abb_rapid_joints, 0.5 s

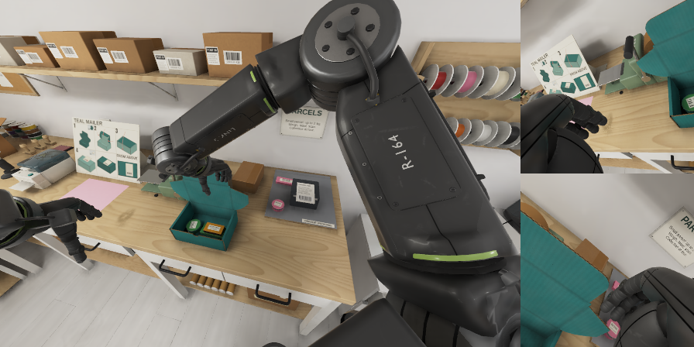R joints 131 8 -130 102 -85 76 -54, 517 -59 1146, 0 0 -100, 72 -70 0, 47, tips 12 9 105, 18 69 106, 3 69 106, -11 69 102, -23 71 92. L joints 138 61 -123 136 76 -70 76, 436 199 1185, 0 0 -100, -100 0 0, 81, tips 13 10 103, 18 -89 104, 3 -90 105, -11 -90 102, -24 -88 86. Torso joints 815. Base. Head -24 40. Camera 132 -33 1495, 70 -31 -65, -41 -91 0
T_ROB_R: MoveAbsJ [131.2,7.5,-129.6,101.7,-84.5,75.5,-54.2], vmax, fine, tool0;
T_ROB_R: g_MoveTo 47.4;
T_ROB_R: Set_thumb [12.2,9.2,104.7];
T_ROB_R: Set_index [17.6,69.1,105.8];
T_ROB_R: Set_middle [3.1,69.3,105.5];
T_ROB_R: Set_ring [-10.8,69.1,102.3];
T_ROB_R: Set_little [-23.1,71.5,92.0];
T_ROB_L: MoveAbsJ [137.7,60.8,-122.9,135.7,76.4,-70.0,75.8], vmax, fine, tool0;
T_ROB_L: g_MoveTo 80.6;
T_ROB_L: Set_thumb [12.7,10.3,103.3];
T_ROB_L: Set_index [17.7,-89.0,104.2];
T_ROB_L: Set_middle [3.3,-89.5,105.2];
T_ROB_L: Set_ring [-10.5,-90.1,102.1];
T_ROB_L: Set_little [-23.7,-87.9,85.7];
Set_torso [815.5];
Set_base [0.0,0.0,0.0];
Set_head [-24.1,40.1];

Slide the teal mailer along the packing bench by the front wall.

T_ROB_R: MoveAbsJ [131.2,7.5,-129.6,101.6,-84.5,75.5,-54.3], vmax, fine, tool0;
T_ROB_R: g_MoveTo 47.6;
T_ROB_R: Set_thumb [12.2,9.3,104.7];
T_ROB_R: Set_index [17.5,68.9,105.7];
T_ROB_R: Set_middle [3.1,69.0,105.5];
T_ROB_R: Set_ring [-10.8,68.9,102.4];
T_ROB_R: Set_little [-23.6,71.2,91.3];
T_ROB_L: MoveAbsJ [137.7,60.8,-122.9,135.6,76.4,-69.9,75.7], vmax, fine, tool0;
Set_base [-12.5,30.6,-15.6];
Set_head [-23.9,40.1];
